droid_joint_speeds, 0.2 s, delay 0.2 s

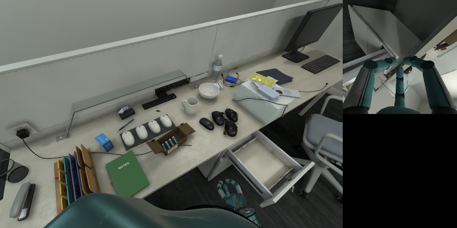R joints 28 -8 103 18 -82 -81, 425 -10 724, 61 62 -50, 21 48 85, 19, tips 0 -18 153, 15 9 153, -15 9 152. Torso joints 619. Base. Head 41 49. Camera 85 52 1511, 49 43 -76, 66 -75 0

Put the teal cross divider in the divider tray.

[0.02, -0.01, 0.00, 0.01, 0.00, -0.02, 0.87, 0.000, 0.000, 0.000, 0.000, 0.000, 0.000, 0.000, 0.000, 0.000, 0.000, -0.002, 0.000, 0.00, 0.00, 0.00]
